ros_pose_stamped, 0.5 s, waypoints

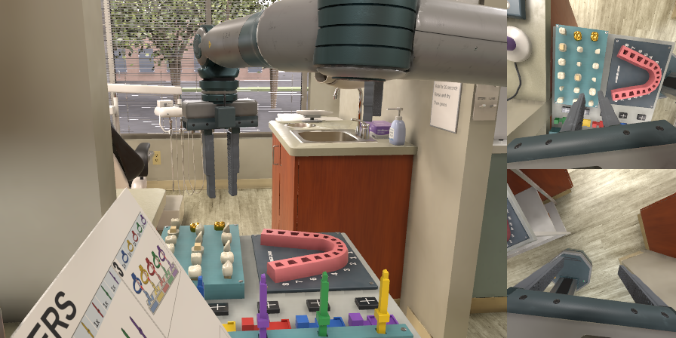R 477 -213 228, 0 0 -100, 0 -100 0, 128. L 635 387 143, 0 -1 -100, -71 -71 1, 30. Base. Camera 246 1055 374, 42 -87 -24, -90 -44 0
right_pose: {position: {x: 0.4766, y: -0.2127, z: 0.2278}, orientation: {x: -1.000, y: 0.000, z: 0.001, w: 0.000}}
right_gripper: {position: 0.1280}
left_pose: {position: {x: 0.6351, y: 0.3873, z: 0.1430}, orientation: {x: 0.924, y: -0.382, z: -0.001, w: 0.004}}
left_gripper: {position: 0.0299}
base: {forward: 0.0000, left: 0.0000, turn_left: 0.000}

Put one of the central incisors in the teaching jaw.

right_pose: {position: {x: 0.4765, y: -0.2124, z: 0.2279}, orientation: {x: -1.000, y: 0.000, z: 0.000, w: 0.000}}
left_pose: {position: {x: 0.6606, y: 0.4330, z: 0.0919}, orientation: {x: 0.869, y: -0.496, z: 0.004, w: -0.004}}
